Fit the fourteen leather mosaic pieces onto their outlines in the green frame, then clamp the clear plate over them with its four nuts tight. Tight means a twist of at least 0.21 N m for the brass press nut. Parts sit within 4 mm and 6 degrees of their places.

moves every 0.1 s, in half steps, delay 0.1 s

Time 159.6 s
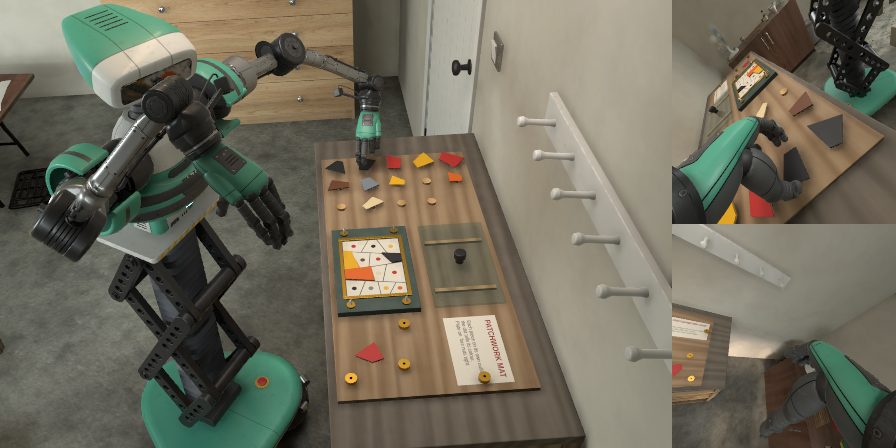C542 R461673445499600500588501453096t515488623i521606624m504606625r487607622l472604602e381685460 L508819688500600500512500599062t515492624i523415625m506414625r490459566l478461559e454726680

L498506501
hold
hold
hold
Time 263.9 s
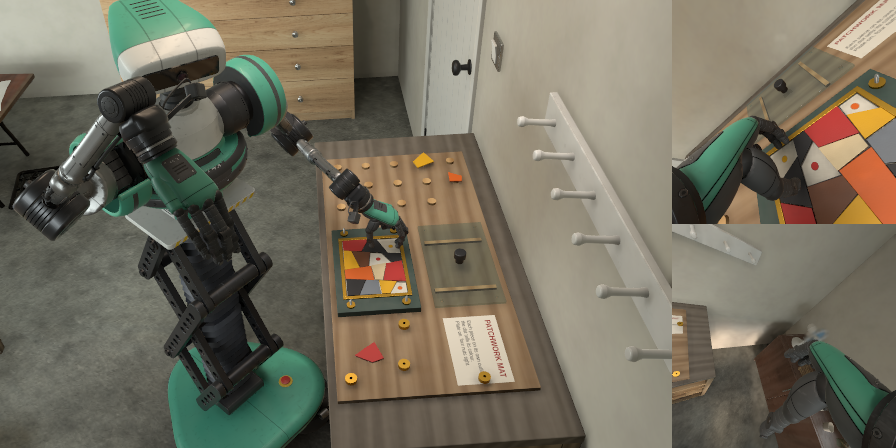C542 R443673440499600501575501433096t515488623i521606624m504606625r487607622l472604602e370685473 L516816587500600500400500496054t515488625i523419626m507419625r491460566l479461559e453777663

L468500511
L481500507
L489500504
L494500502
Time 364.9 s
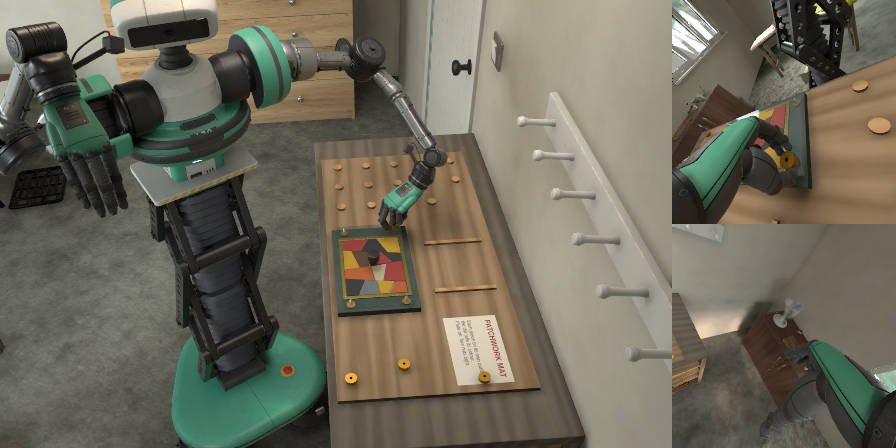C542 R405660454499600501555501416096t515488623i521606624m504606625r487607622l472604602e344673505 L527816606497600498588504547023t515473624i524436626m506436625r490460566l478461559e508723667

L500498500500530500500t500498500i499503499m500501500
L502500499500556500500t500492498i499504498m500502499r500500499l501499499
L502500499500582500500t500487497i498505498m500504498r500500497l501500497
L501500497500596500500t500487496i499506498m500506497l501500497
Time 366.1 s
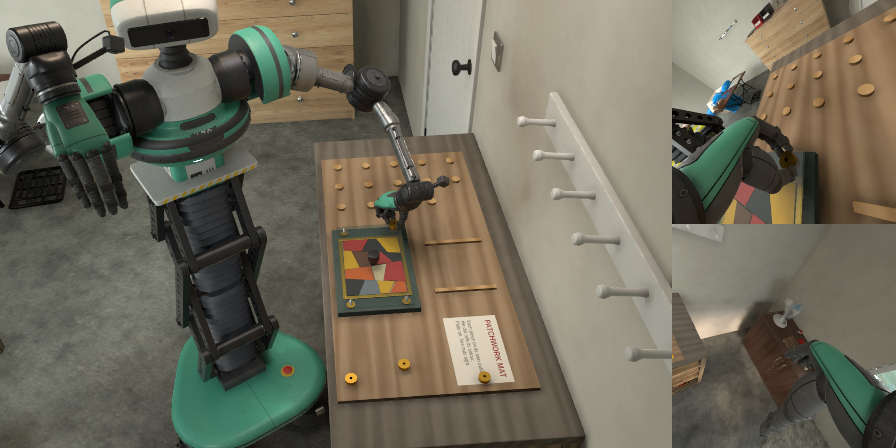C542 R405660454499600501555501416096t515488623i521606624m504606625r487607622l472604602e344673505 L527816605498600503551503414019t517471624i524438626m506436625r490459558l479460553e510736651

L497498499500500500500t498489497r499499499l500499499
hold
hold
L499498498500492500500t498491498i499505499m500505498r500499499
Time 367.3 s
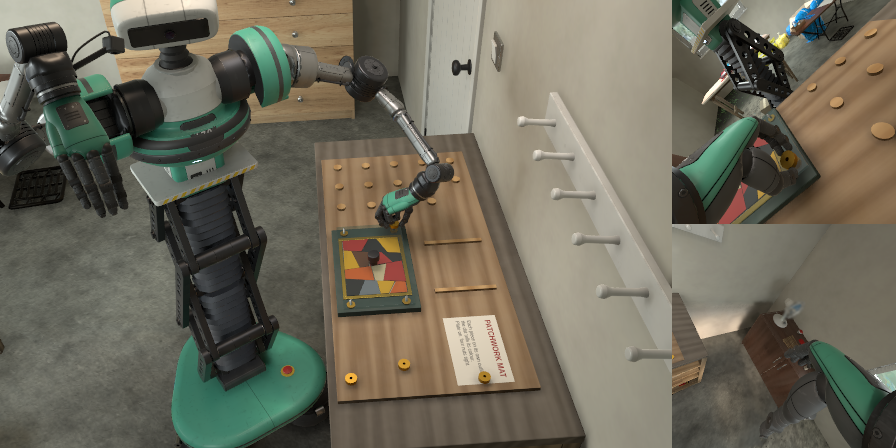C542 R405660454499600501555501416096t515488623i521606624m504606625r487607622l472604602e344673505 L527816605496600499597504523027t517475624i524434626m506433625r490459557l478459551e509727663

L500498500t499499500r500501506
L499500498498496501500l501503504
Ll501501505
Lt499497500i500505500m500503500r500500504l500500505
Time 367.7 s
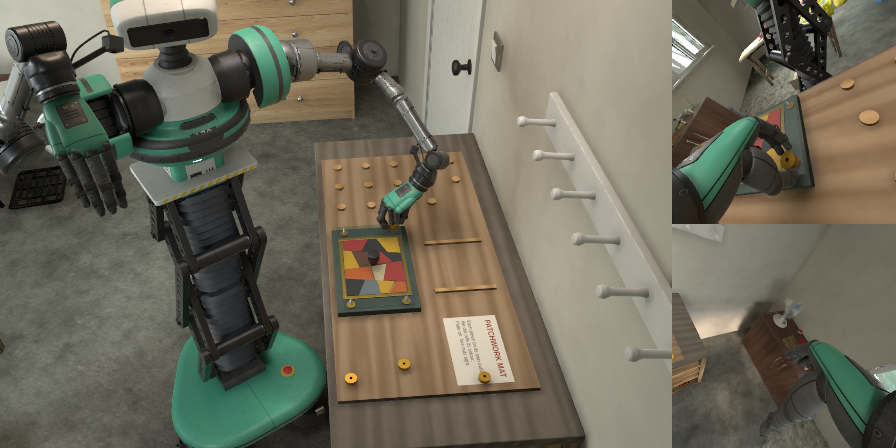C542 R405660454499600501555501416096t515488623i521606624m504606625r487607622l472604602e344673505 L527816605496600498593504536028t516475624i524432626m506432625r490460562l479461555e509724665

L500500500500502500500t499495500i500507500m500505500
L498498501500506500500t499500500i500507500m500505500
L498498501500516500500i500502499m500505500
L500500500500532500500m500505500
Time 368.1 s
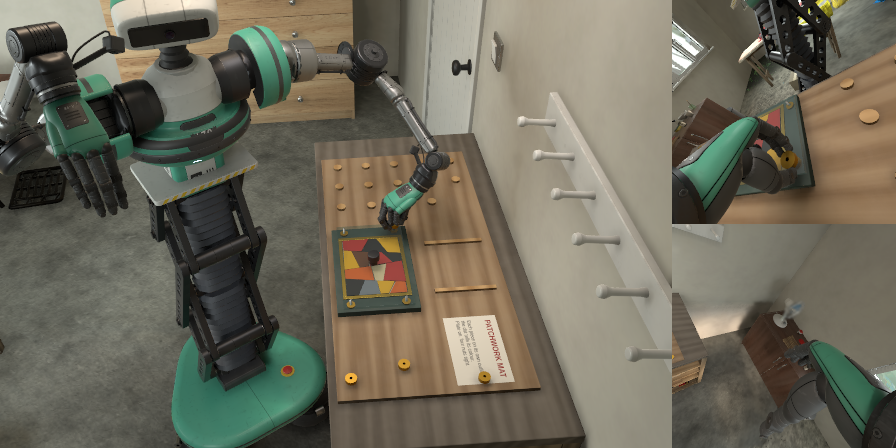C542 R405660455499600501555501416096t515488623i521606624m504606625r487607622l472604602e344673505 L527816605496600498595504531023t515475625i524437626m506437626r490460566l478461560e509725664

L502500499500564500500t501496499i499504499m500501499
L503500501500598500500t501492498i499507499m500502498r500499499l501500499
L503500501500614500500t501489498i499509498m500504498r500500497l501500497
L502500499500618500500t501489498m500505498
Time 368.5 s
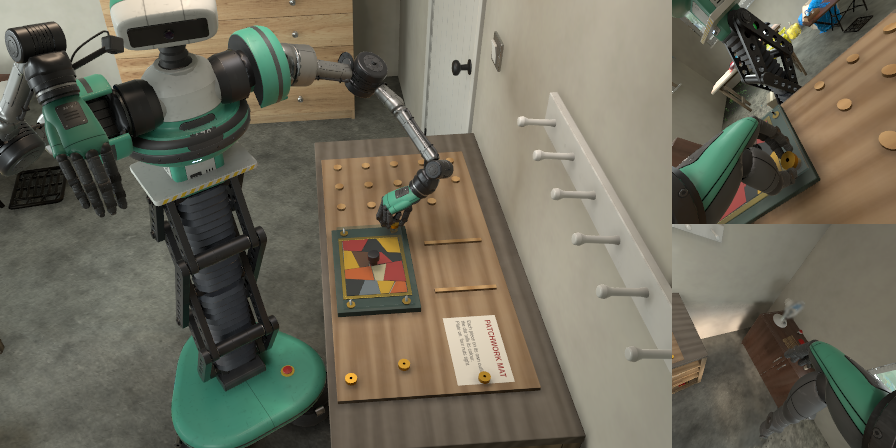C542 R405660454499600501555501416096t515488623i521606624m504606625r487607622l472604602e344673505 L527816605496600500598504482020t515473624i524437626m506438625r490460565l479461559e509734656

L502500499502620499500t501488498i498510497m500506498r500500497l501500497
L502500499502612499500t501488497r500500497
L502500499500572500500i497511497r500500497l500500498
L500500500500530500500r500500497l500500498
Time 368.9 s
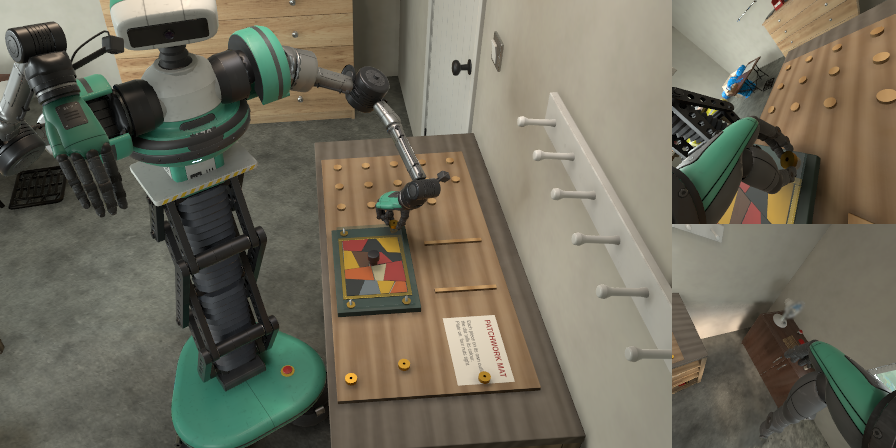C542 R405660454499600501555501416096t515488623i521606624m504606625r487607622l472604602e344673505 L527816605497600503556504417019t515472624i525437626m506438625r490460561l479460556e510737651

hold
L502500499r500499498l500499498
L502500499500498500500t500491498i499508498m500504498
L502500499500490500500t500497499i500503499m500502499r499500500l501500500
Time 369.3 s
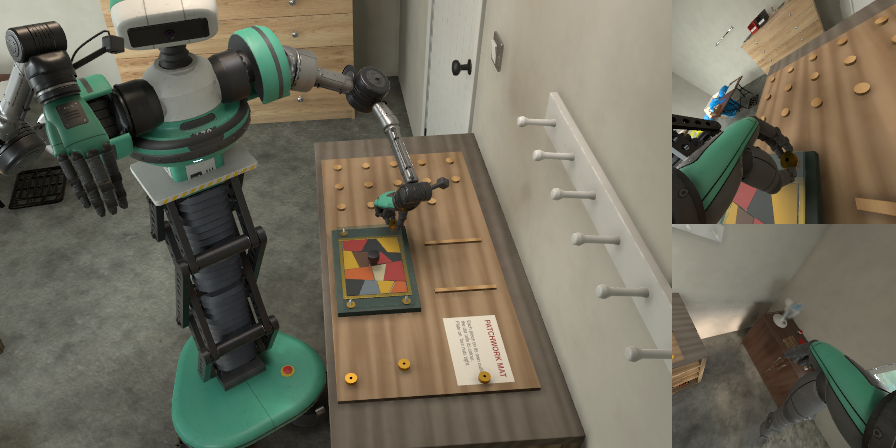C542 R405660455499600501555501416096t515488623i521606624m504606625r487607622l472604602e344673505 L527816605498600503551504414019t515472624i524437626m506438625r491460558l479460553e510737651

L500500500500476500500t500501500i500499500m500499500r500501501l500501501
L502500499499438498500t500501500i499499500m500499500
L502500499499400498500t501502500i499498500m500498500e499488520
L501500502500380500500t501503500i500498500m500498500
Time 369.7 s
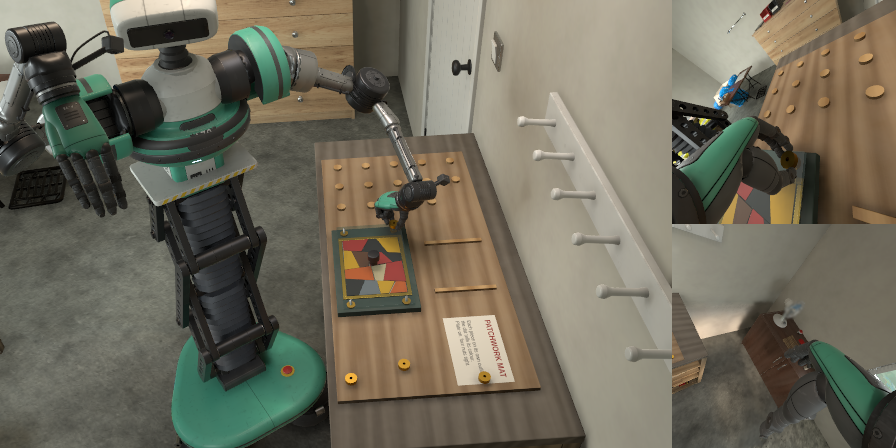C542 R405660454499600501555501416096t515488623i521606624m504606625r487607622l472604602e344673505 L527816605497600502574504433023t514473624i524435627m506436626r491461559l478461554e509736652

L501500502500376500500t501504500i500497500m500497500
L499500503500374500500t500502500m500498499
L499498503500382500500t500499500i500497499m500498499r500500502l501500502
L500496500498424501500i500498499m500499500r500500504l500500503
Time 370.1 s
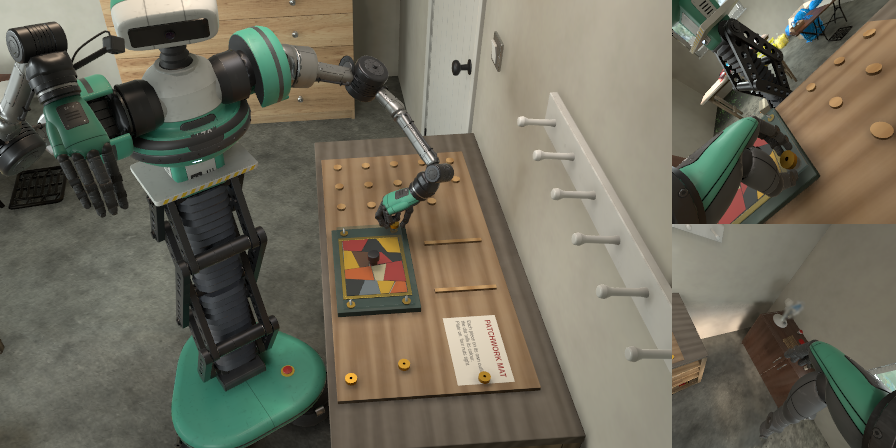C542 R405660454499600501555501417096t515488623i521606624m504606625r487607622l472604602e344673505 L527816606496600500597504523029t515476624i524432626m506433625r491461560l479461554e509728663

L500498500498468501500i500500499r500500503l500500503
Lr500500502l500500503
Lr500500502
Lt500497500i500503500m500503500r499499503l500500502
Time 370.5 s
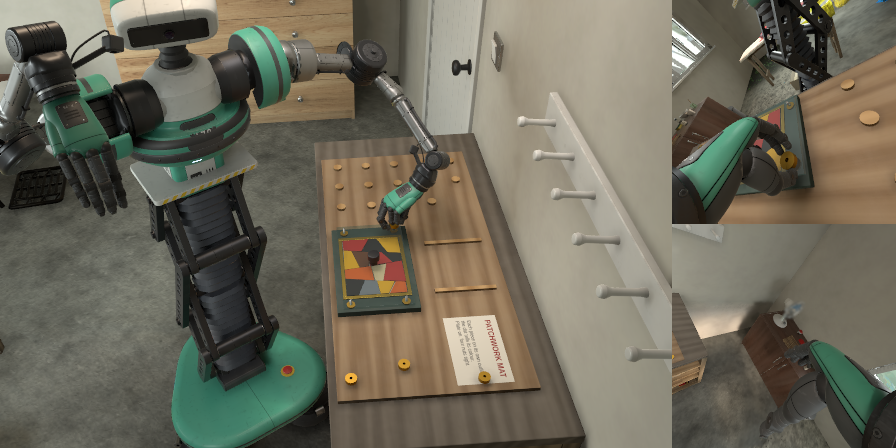C542 R405660454499600501555501416096t515488623i521606624m504606625r487607622l472604602e344673505 L527816605496600498593505536028t515475624i524431625m506432625r491461563l479461558e509724665

L500500500500502500500t500495500i500505500m500505500
L498498501499506498500i500505500m500505500
L498498501500516500500t499501500i500505500m500505500r500500501
L500500500500532500500i500506500m500500499
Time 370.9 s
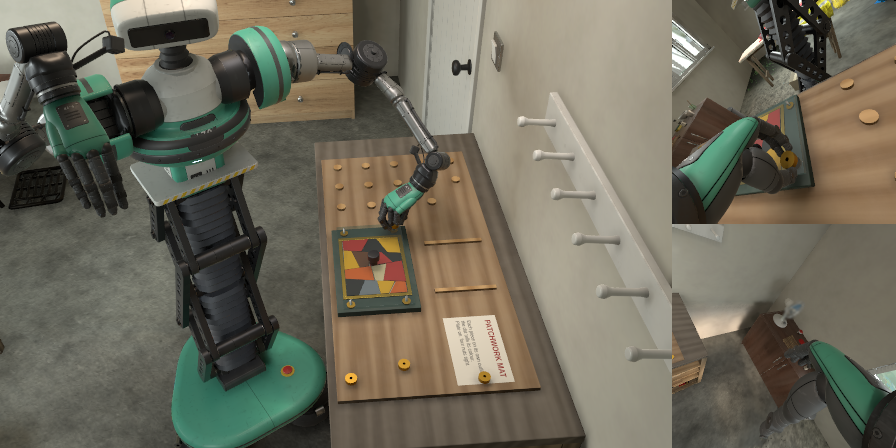C542 R405660455499600501555501416096t515488623i521606624m504606625r487607622l472604602e344673505 L527816606496600498594504533022t515473625i524436626m506436626r490460565l478461559e509725665

L499500498500566500500i499506500m500500499
L502500499500598500500t500495499i499501499m500503499
L501500497500614500500t501489498i499503498m500506499r500500498l501500499e507542443
L503500497502618499500t501485496i499506497m500507498r500500497l501500497
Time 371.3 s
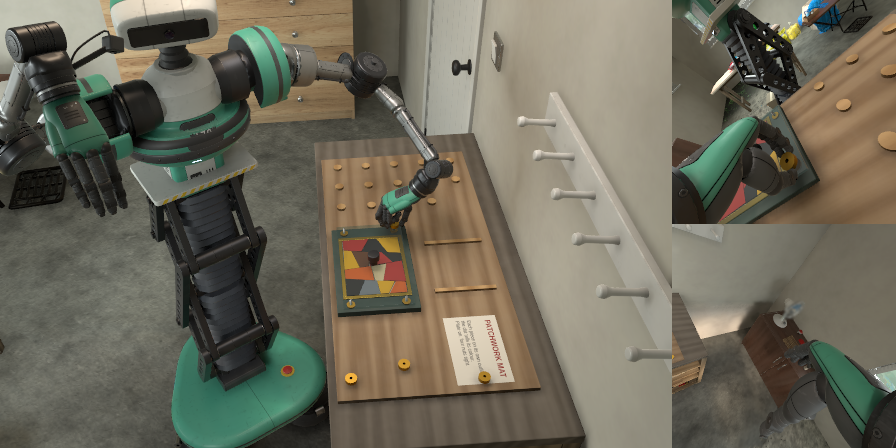C542 R405660454499600501555501416096t515488623i521606624m504606625r487607622l472604602e344673505 L527816606496600500596504472021t515473624i524437626m506438625r490460566l478461559e509735656

L501498497502620499500t501486497i499509498r500500497
L500498500500612500500r500500497l501500497
L500498500500574500500t500488497i498510497m500507497r500500497
Lr500500497l500499498
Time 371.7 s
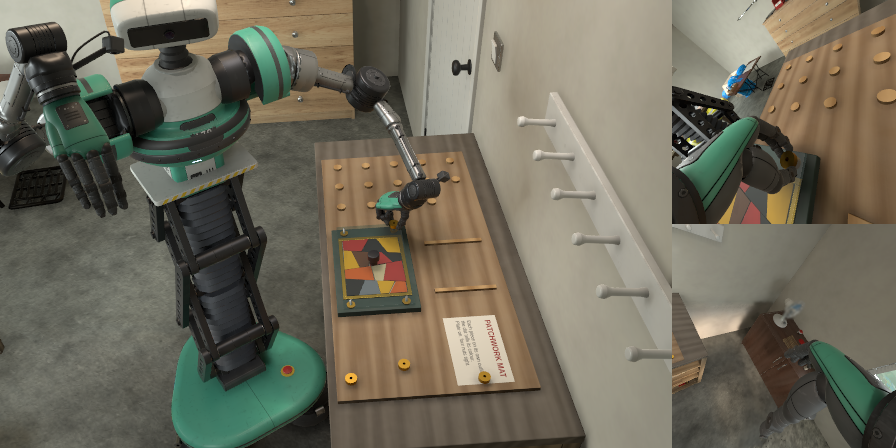C542 R405660454499600501555501416096t515488623i521606624m504606625r487607622l472604602e344673505 L527816605498600503553503415019t516472624i525437626m506438625r490460561l479461555e510737651

Lt500490497i498508497m500506498r500500497l500500498
Lt499491498i499507498m500505499l500500498
Lt500492498i499506498m500504498l500500499
L499498498500492500500t500497499i500502499m500501499r500500501
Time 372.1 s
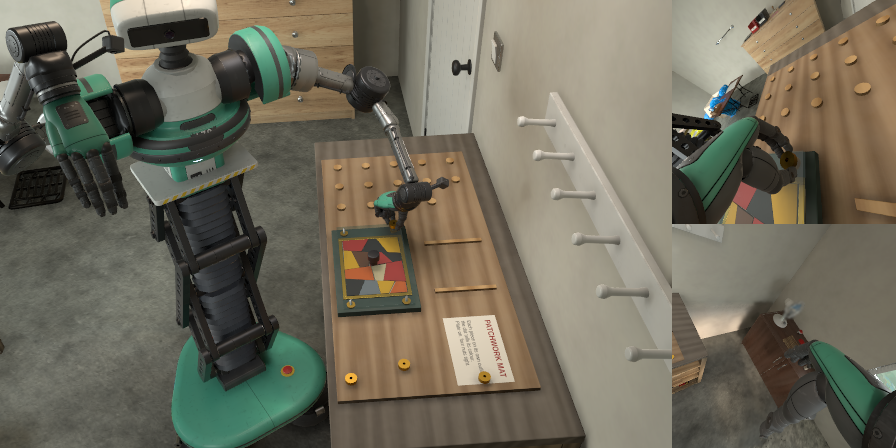C542 R405660455499600501555501416096t515488623i521606624m504606625r487607622l472604602e344673505 L527816606498600503551504414020t515472624i524437626m506438626r490460559l479460553e510737651

L500498500500476500500t501500500i500499500m500500499l500500501
L500500500500438500500t500501500m500499500
L502500499500400500500t500502500i499499500m500498500
L503500501500380500500t501502500i500498500m500498500
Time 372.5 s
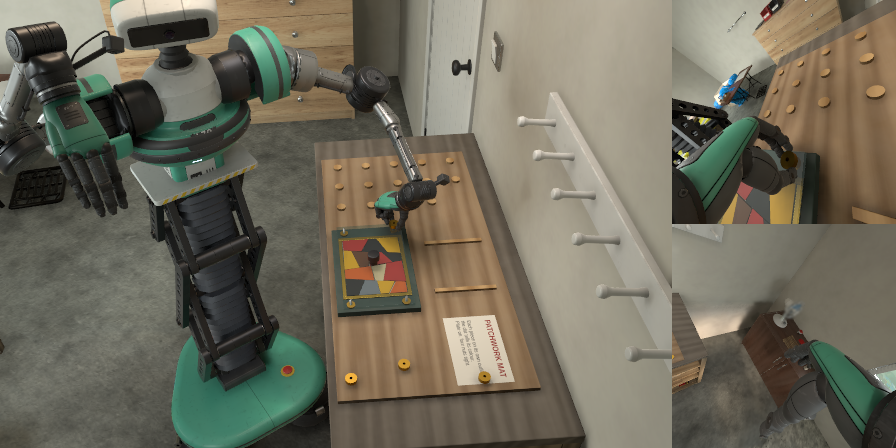C542 R405660454499600501555501416096t515488623i521606624m504606625r487607622l472604602e344673505 L527816605497600502581504441024t515474624i524435626m506436625r490460560l478460554e509737652

L501500504499376498500t501503500i500497500m500497500
L500500504499376498500t500501500i500497500
L499498503500384500500i500497500m500498500r500500501l500500501e498428559
L500496500500424500500t499499500i500499500r500500503l500500503
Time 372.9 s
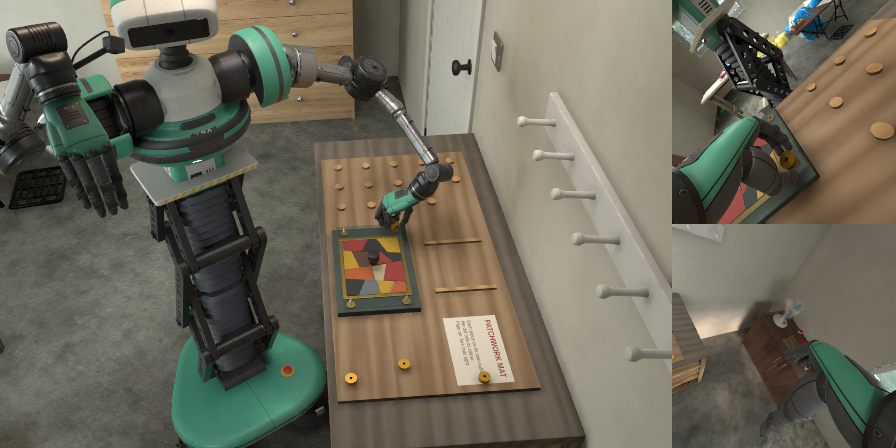C542 R405660454499600501555501417096t515488623i521606624m504606625r487607622l472604602e344673505 L527816606496600499599504513029t516476624i524432626m506433625r490460560l478460554e508728663

L501498497500468500500m500499500r500499503
L499500498t500499500r500499503l500500503
Lt500499500r500500502
Lt500497500i499505500m500503500r500500503l501501502
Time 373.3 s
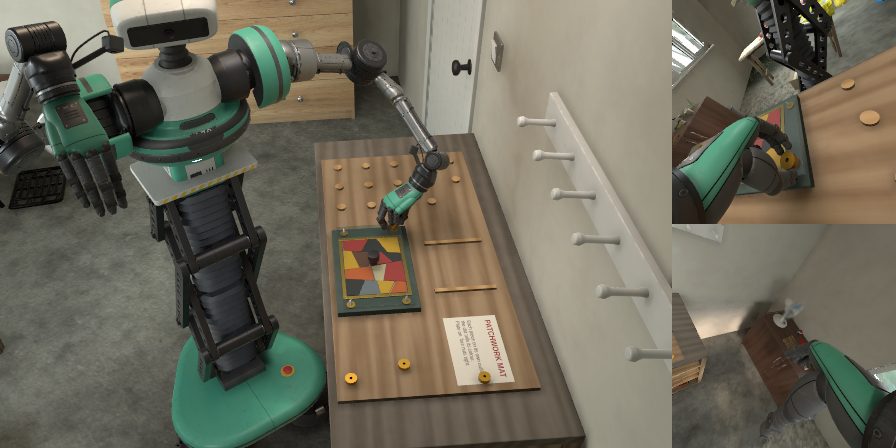C542 R405660454499600501555501416096t515488623i521606624m504606625r487607622l472604602e344673505 L527816605496600499593504536028t515475624i524431626m506432625r490460564l478460558e509724665

L500500500498504501500t500495500i499507500m500505500
L498500501498506501500t500495500i500507499m500505500
L498500501500516500500t499500500i500503499m500505500
L500500500500530500500t500497499i500503499m500501499
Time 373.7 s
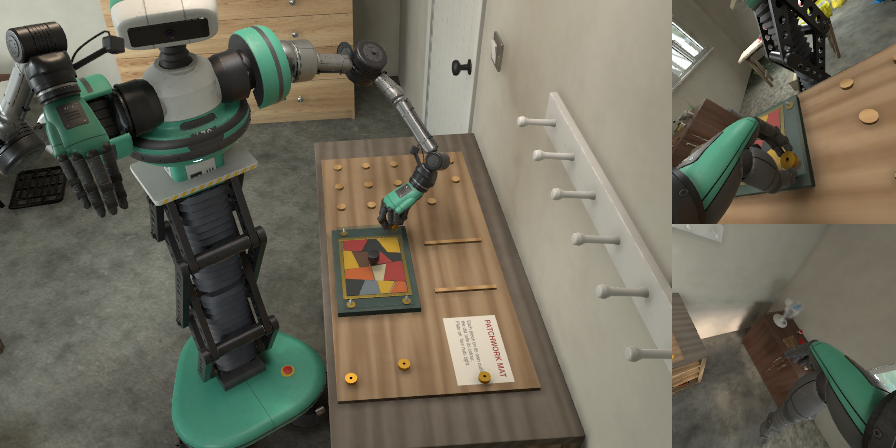C542 R405660455499600501555501416096t515488623i521606624m504606625r487607622l472604602e344673505 L527816605496600498595504531022t515474625i524437626m506437626r490460566l479461559e509725664

L502500499500564500500t501491497i499504499m500503498r500500499l500500499
L502500499500598500500t501485497i499506499m500504498r500500497l500500497
L501500497500616500500t500485496i499507498m500506498l501500497
L499498496500620500500r500500497
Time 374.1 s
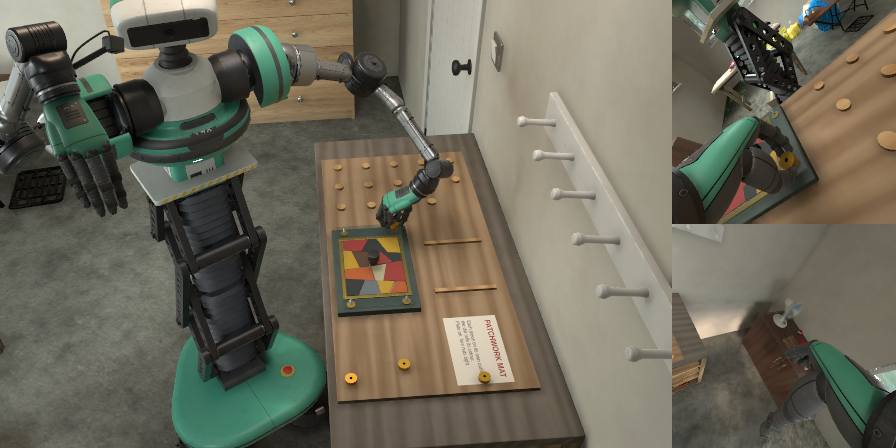C542 R405660455499600501555501416096t515488623i521606624m504606625r487607622l472604602e344673505 L527816606496600500598504482020t516472624i524437626m506437625r490460564l479461557e509735656

L497498497502620499500r500500497l501499498
L497500499502612499500l500500498
L497498499500574500500r500500497l500500498
L497498499r500500497l500500498
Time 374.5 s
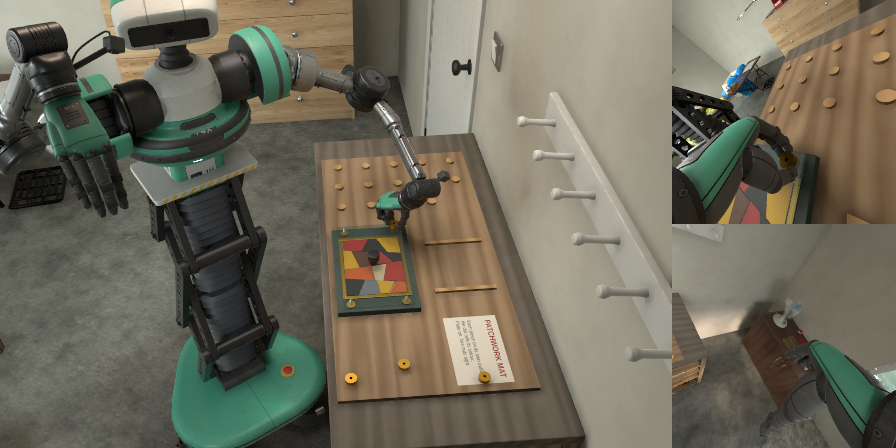C542 R405660454499600501555501416096t515488623i521606624m504606625r487607622l472604602e344673505 L527816605498600503553503415019t517471624i524438626m507436625r491460561l479461554e509737651

hold
Lr499499498l500499498
Lt499490498i499505499m500505498r500499499
L497498499502492499500t500497499i500502499m500502499r500500501l500500501
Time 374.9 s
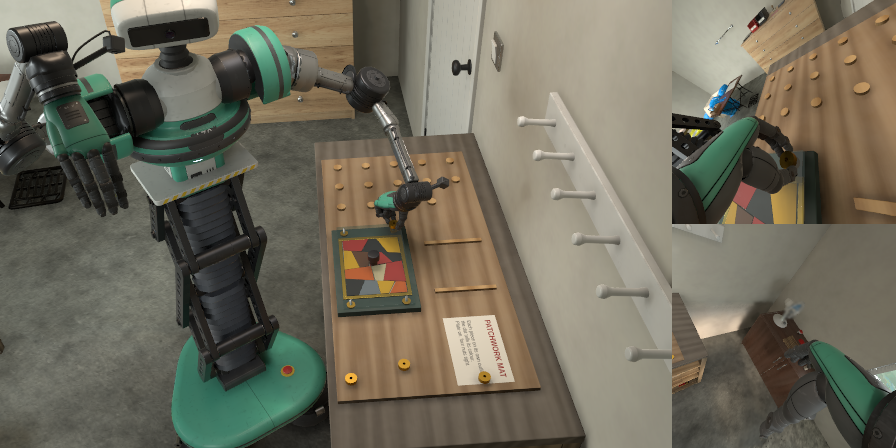C542 R405660455499600501555501416096t515488623i521606624m504606625r487607622l472604602e344673505 L527816605498600503551503414020t517472624i524437626m507436625r490459558l479460552e509737651

L499498498502476499500t500501500i500499500m500499500
L500500500500438500500t500501500m500499500
L500500500500400500500t500502500i500498500m500498500
L501500502500380500500t500502500i500498500m500498500e498478533
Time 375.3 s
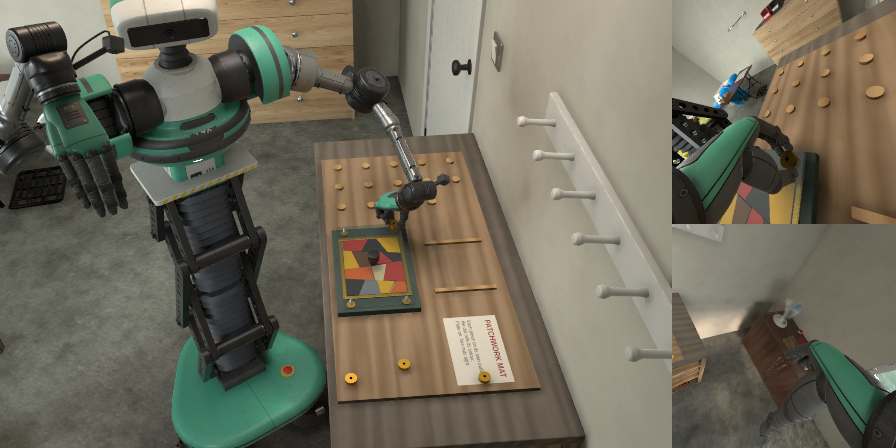C542 R405660454499600501555501416096t515488623i521606624m504606625r487607622l472604602e344673505 L527816605497600502581504442024t516474625i525435626m507435625r490460559l479460554e509737652

L501500502500378500500t500502500i500498500m500497500
L501498504499378498500
L499498503499384498500i499498500r500500501l500500501
L500496500500424500500t499499500r500500502l500500502
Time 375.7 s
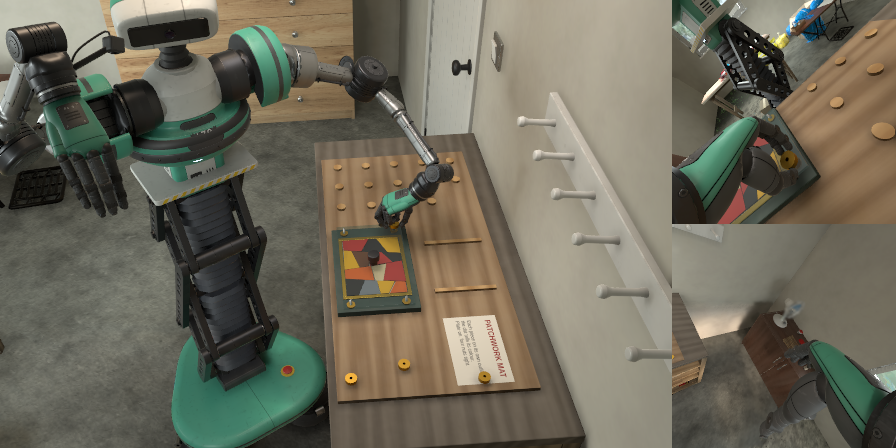C542 R405660454499600501555501416096t515488623i521606624m504606625r487607622l472604602e344673505 L527816605496600499597504523028t516475625i525433626m507432625r490460560l479460554e508728663

L500498500498470501500r500501503
Lr500500502l500500502
Lr500500502
Li500504500m500503500r500499504l501501504
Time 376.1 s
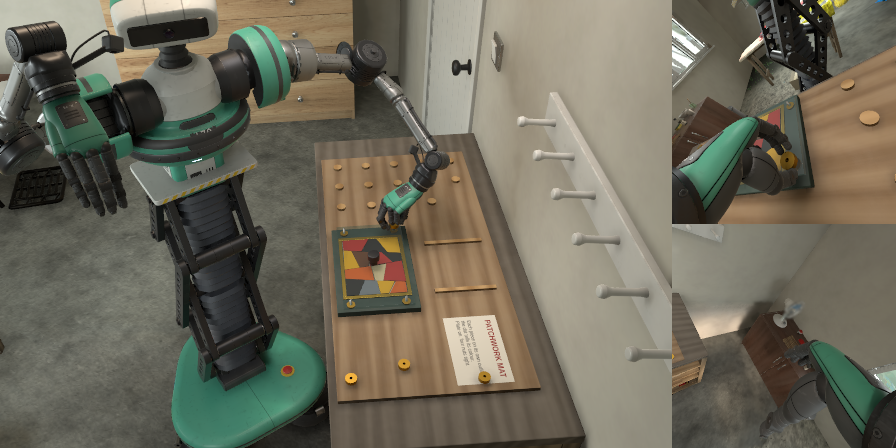C542 R405660454499600501555501416096t515488623i521606624m504606625r487607622l472604602e344673505 L527816605496600498593504536028t515475625i524432626m507432625r491460562l478460556e508725665

L500500500500502500500i500507500m500506500
L501500502500506500500i500507500
L500498500500516500500i500507500m500506500
L500500500500530500500i500502499m500506500
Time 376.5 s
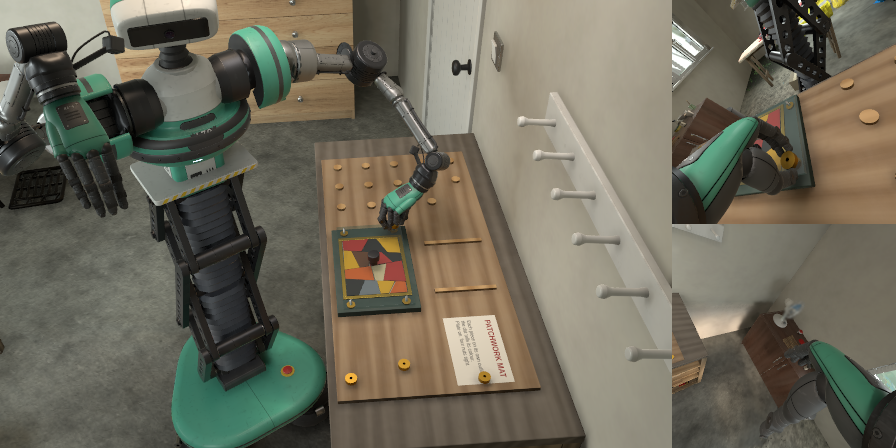C542 R405660455499600501555501416096t515488623i521606624m504606625r487607622l472604602e344673505 L527816605496600498595504531023t515475625i524437627m507437626r491459566l479461560e508726664

L501500502500564500500t500495499i499505498m499502499
L503500501500598500500t500490498i499507498m499502498r499500498l500499498
L504500500500616500500t501487497i499508498m500503497r499500497l500500497
L502500499500618500500i498509497m500505497l501500497
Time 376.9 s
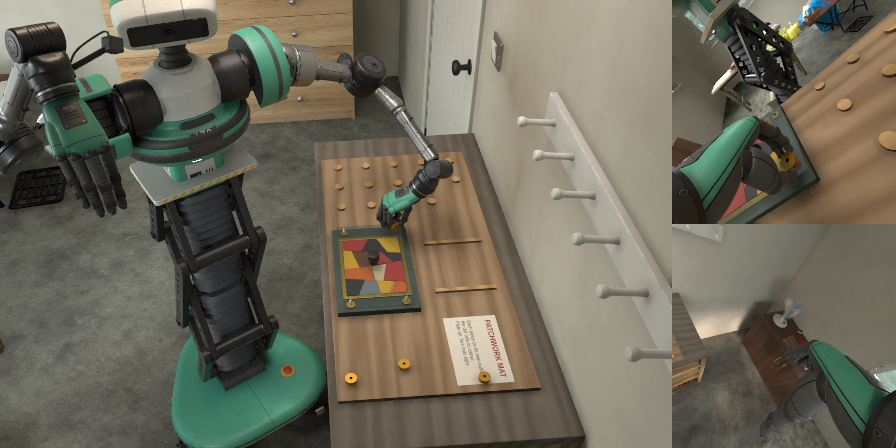C542 R405660454499600501555501416096t515488623i521606624m504606625r487607622l472604602e344673505 L527816605496600500596504471020t515472624i525437626m506438625r490459564l479461558e508735656

L500500500502618499500t501489497i498511496m500506497r500500497l501500497
L500498500502612499500r500500497e510498477
L502498499500572500500i498510497m500506498l500500498
L502498499500530500500r500500497l500500498
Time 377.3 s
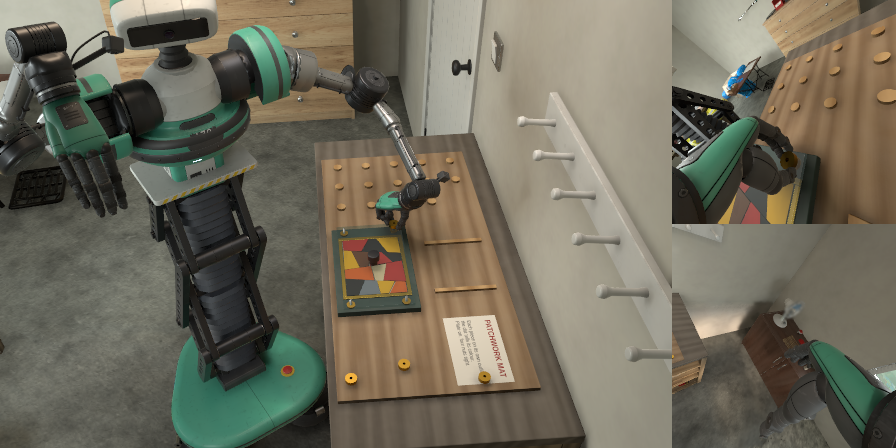C542 R405660454499600501555501417096t515488623i521606624m504606625r487607622l472604602e344673505 L526816606498600503555504417019t515472624i525438626m506439625r490460561l479461555e510736651

hold
Lt502489497r500499497l500499498
L502500499500496500500t502491498i499508498m500504498
L502498499499488498500t501497499i500503499m500501499r500500501l501500500
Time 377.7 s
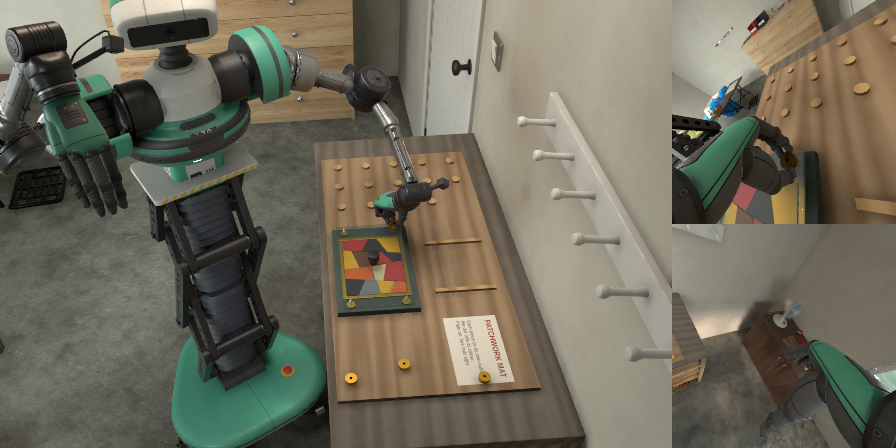C542 R405660455499600501555501417096t515488623i521606624m504606625r487607622l472604602e344673505 L527816606498600504550504414019t514472624i524437626m506438625r490459558l479460553e510737650

L500498500499474498500t500501500i500499500m500499500l500501501
L500500500499438498500t500502500m500499500
L502500499498400501500t500502500i499498500m500499500
L503500501498380501500t500502500i500498500m500498500
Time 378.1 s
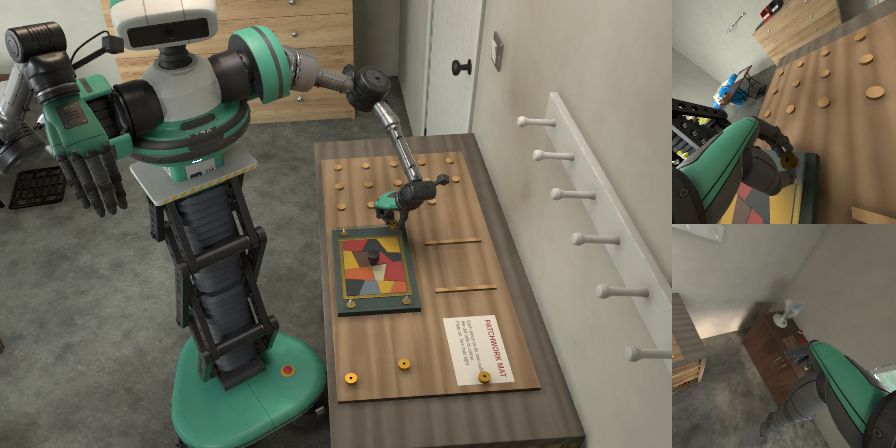C542 R405660454499600501555501416096t515488623i521606624m504606625r487607622l472604602e344673505 L527816605498600503574504433023t514474624i524436626m506436625r490460559l478461553e510736652

L501500502500376500500t500502500i500497500
L498500501500374500500t501500500m500499499e497446557
L498498501499382498500i500497499m500498499r500500501l501500502
L500496500499422498500m500498500r500500502l500500503
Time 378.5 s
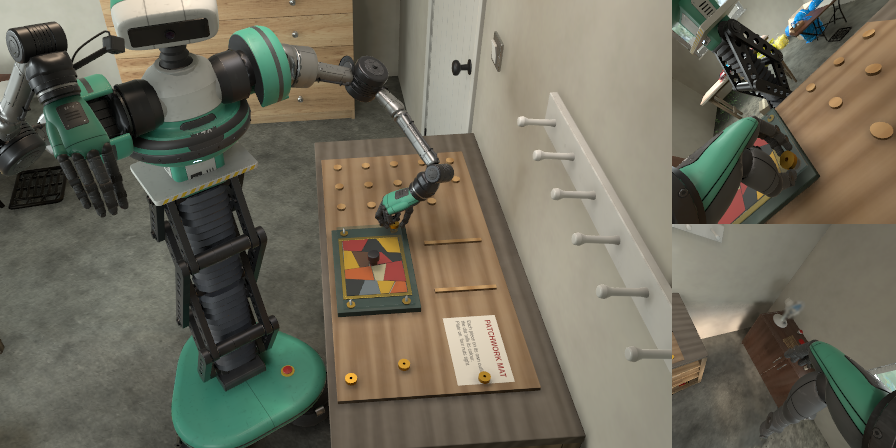C542 R405660454499600501555501416096t515488623i521606624m504606625r487607622l472604602e344673505 L527816606496600499597504522027t515475624i524432626m506434625r490460560l478461554e509727663

Li500499499l500500503
Lr500500502l500500503
Li500501500r500500502
Lt500498500i500502500m500503500r500500504l501500503
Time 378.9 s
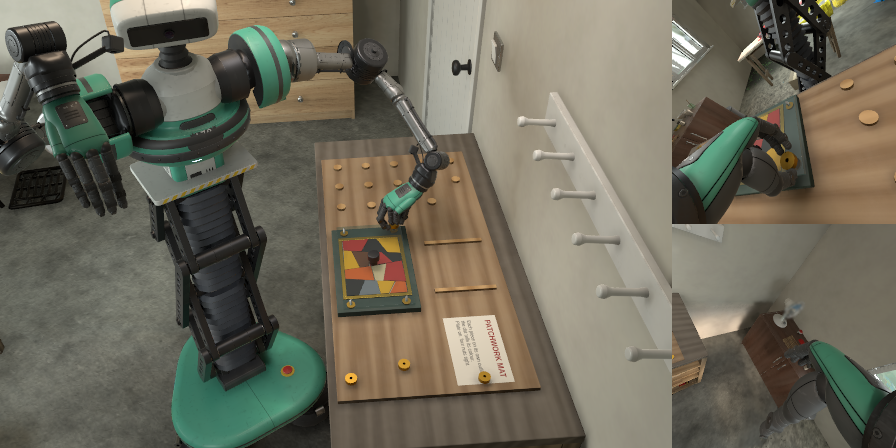C542 R405660454499600501555501416096t515488623i521606624m504606625r487607622l472604602e344673505 L527816605497600499593504536028t515475624i524431625m506432625r490460562l478461557e509723665

Lt500496500i500504500m500505500
L500500500500504500500i500504500m500505500
L500500500500516500500t500501500i500504500m500505500
L500500500500532500500i499504500m500500499
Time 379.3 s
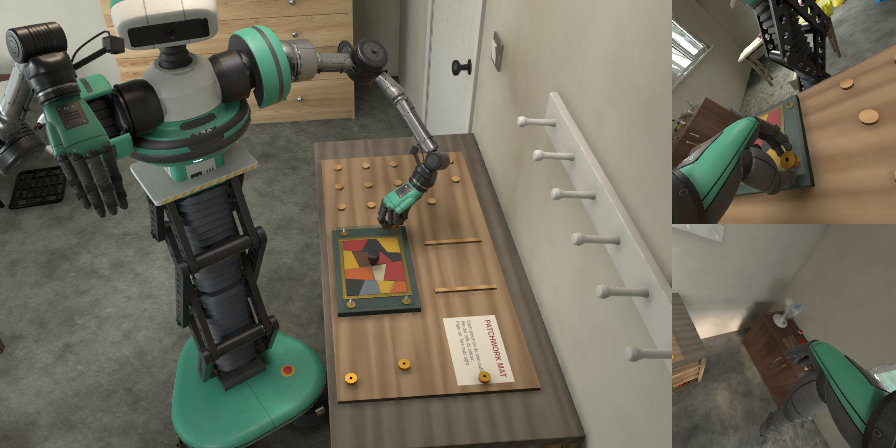C542 R405660455499600501555501416096t515488623i521606624m504606625r487607622l472604602e344673505 L527816605497600499595504531023t515474624i524435625m506437626r490460566l479461560e509725664

L500500500498564501500t500497500i499500500m500501499
L500500500500596500500t501491498i499501499m500503498r500500499l500500498
L501500497500616500500t501487497i499504498m500506498r500500497
L501500497501620502500t500487497m500506498l501500497
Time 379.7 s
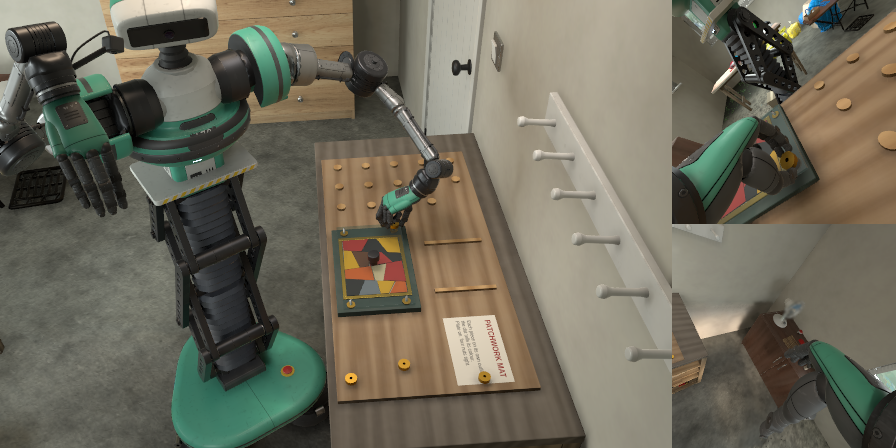C542 R405660455499600501555501416096t515488623i521606624m504606625r487607622l472604602e344673505 L527816605496600500596503472021t516472624i523436625m506437625r490460564l479461558e509734656

L499498498503620501500t499488497i500505499m500507498r500500497
L497498499502612499500r500500497l501499497
L497498499500572500500r500500497
L498498501500530500500r500500497l500500498
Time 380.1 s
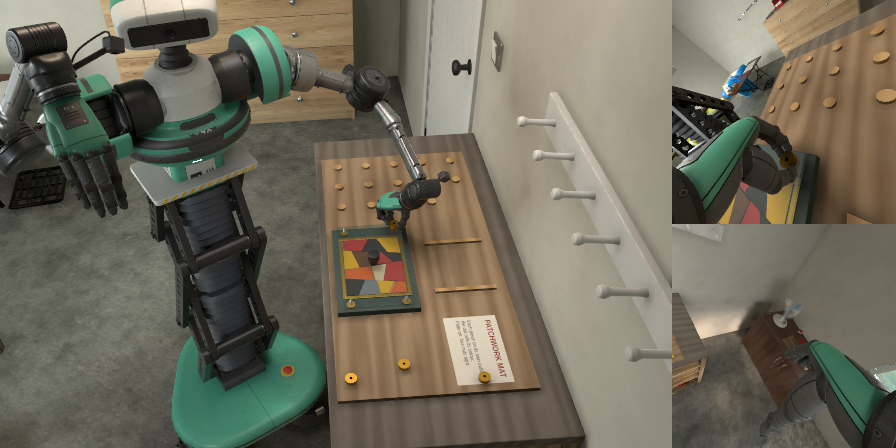C542 R405660454499600501555501416096t515488623i521606624m504606625r487607622l472604602e344673505 L527816605498600503556504417020t517472624i524436625m507437625r490460561l479461555e510737651

Lt498489497r500500497l500500498
Lt498493498i499503499m499505498l500500498
Lr500499498l500499498
Lt498492498
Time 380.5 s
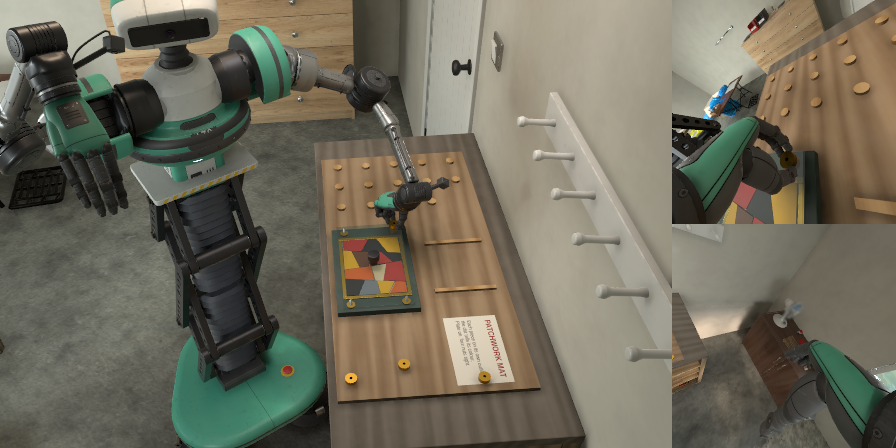C542 R405660454499600501555501416096t515488623i521606624m504606625r487607622l472604602e344673505 L527816605498600503551504414021t516473624i524436625m506437625r490459557l478459552e510737651

Ll500499499
Lr499499499l500499499
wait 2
L499498498500490500500t499496499i500501500m500502499
L499498498500476500500t500501500i500501500m500501500r501500500
L499498498500438500500i500499500m500499500
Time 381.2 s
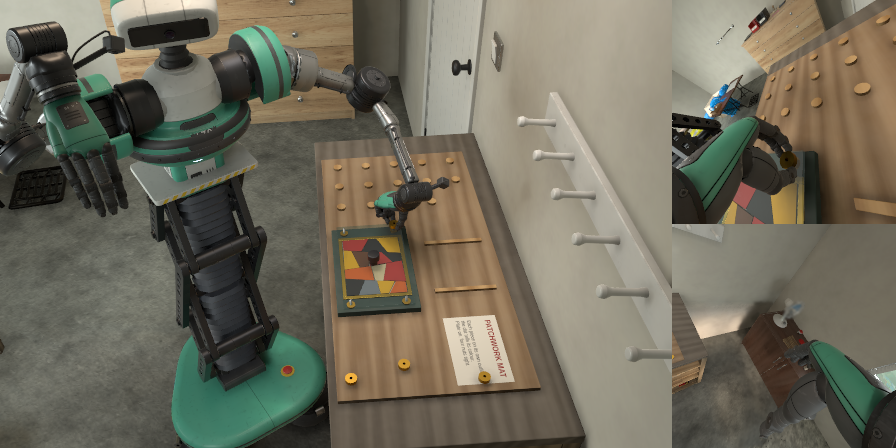C542 R405660454499600501555501416096t515488623i521606624m504606625r487607622l472604602e344673505 L527816605498600503555504417022t515473624i524436625m506436625r490458556l478459551e510737651

L500498500500402500500t500502500i500498500m500499500
L503498501500380500500m500498500e498478533
L501500502500376500500
L501500502499376498500i500499500m500497500r499501502l500501502
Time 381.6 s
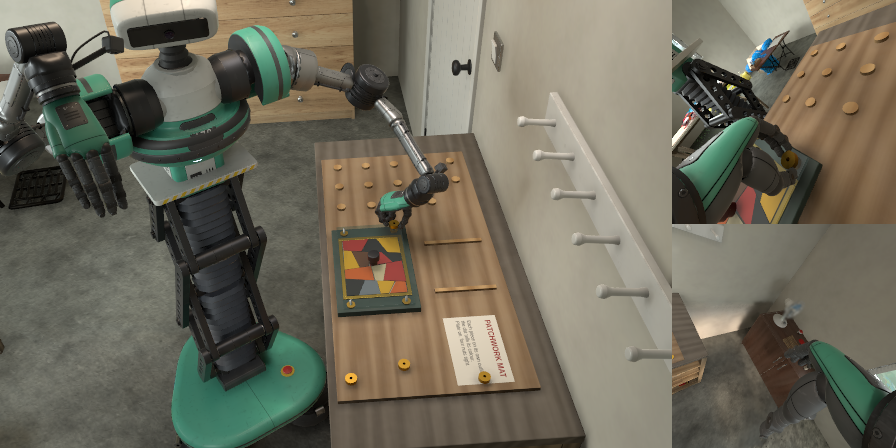C542 R405660454499600501555501416096t515488623i521606624m504606625r487607622l472604602e344673505 L527816605496600501596504471025t515475624i524434625m506435626r491458556l478459551e509733657

L499498503499386498500r499500504l500501504
L501496502500426500500t500499500r499500504
L500498500500470500500i500499500r500500502l500500503
Lr500500502l500500503
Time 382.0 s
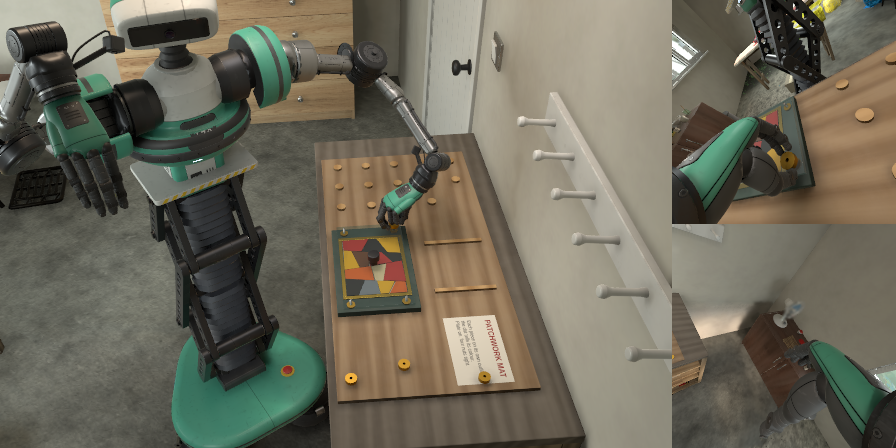C542 R405660455499600501555501416096t515488623i521606624m504606625r487607622l472604602e344673505 L527816605496600499593504536027t515475624i524433625m506432626r490459560l478460555e509724665

Lr500500502l500500502
Lr500500502
Lr500500502l501500501
L499500503r500500502
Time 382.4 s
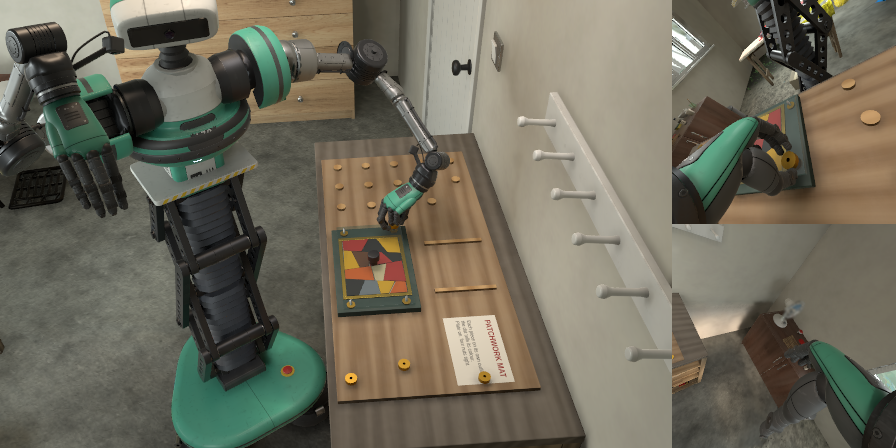C542 R405660454499600501555501416096t515488623i521606624m504606625r487607622l472604602e344673505 L527816605496600499593504536027t515475624i524432625m506432626r490459563l478460557e509724665

hold
Lr500501501l500501501
L500500500r500501501
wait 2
L501500502500502500500t500496500i500505500m500505500r500500501l501500501
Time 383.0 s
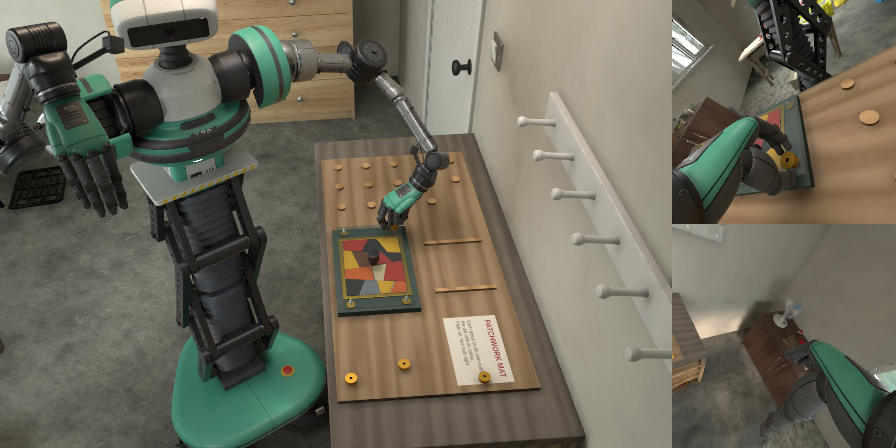C542 R405660454499600501555501416096t515488623i521606624m504606625r487607622l472604602e344673505 L527816605496600499593504536027t515474624i524432625m506432626r490460565l478461559e509724665

L501500502500506500500
L500500500500516500500t500499500i500505500m500506500
L500500500500530500500i500501500m500501500
L501500502498564501500t500494499i499503499m500502499l500500499
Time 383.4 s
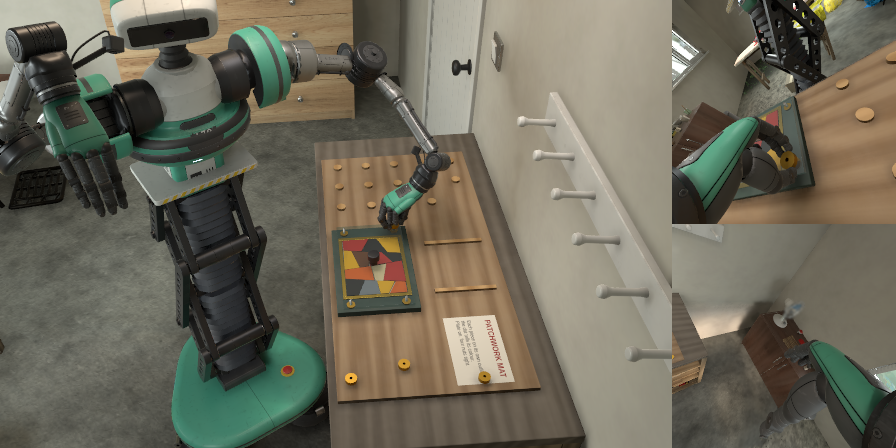C542 R405660454499600501555501416096t515488623i521606624m504606625r487607622l472604602e344673505 L527816605496600499597504525022t515474624i524436626m506437626r490460566l479461560e509727663

L501500502500598500500t501489497i499505498m500503498r500500497l500500497
L502500499500614500500t501486497i499506498m500507497
L500500496501618502500t500488497r500500497l501500497
L499500496503620501500t499488497m500508497r500500497l501499498
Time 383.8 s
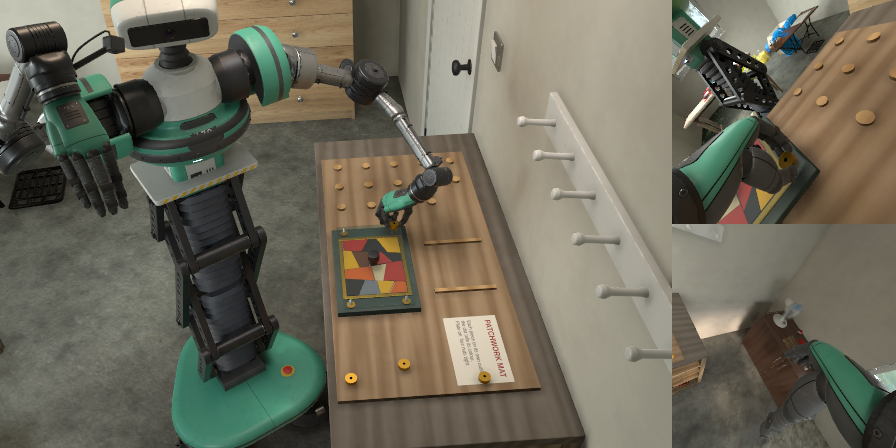C542 R405660454499600501555501416096t515488623i521606624m504606625r487607622l472604602e344673505 L527816606496600501588504453019t517471624i524437625m506436626r490460563l479461557e509736654

L497498499502612499500t498489497l501499498
L497498499500572500500r500500497l500500498
L497498499500530500500m500507497l500500498
Lt497490497i499504499r500499497l500500498
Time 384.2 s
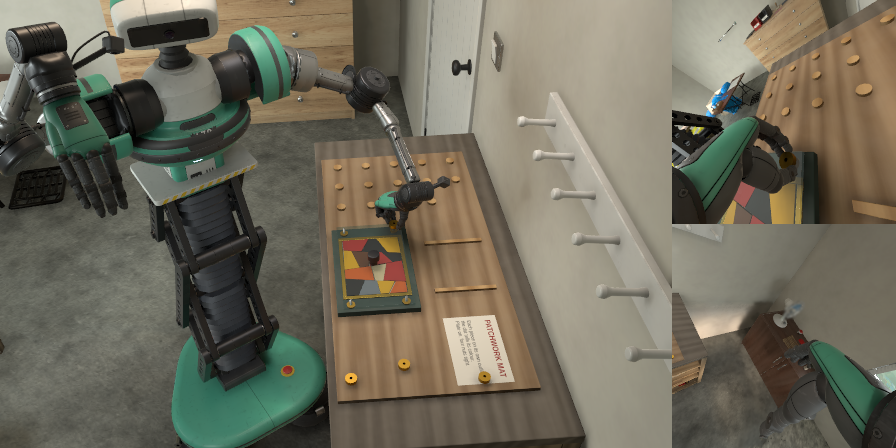C542 R405660454499600501555501416096t515488623i521606624m504606625r487607622l472604602e344673505 L527816606498600503551504414019t517471624i524437625m506436625r490460560l479460554e510737651

Lt497492498i500503500m500506498l500499498
L498500501500498500500t498493498m500505498
L498500501500490500500t499498500i500501500m500502500r500501501l500500501
L498500501500476500500t501500500i500499499m500499500e503494501
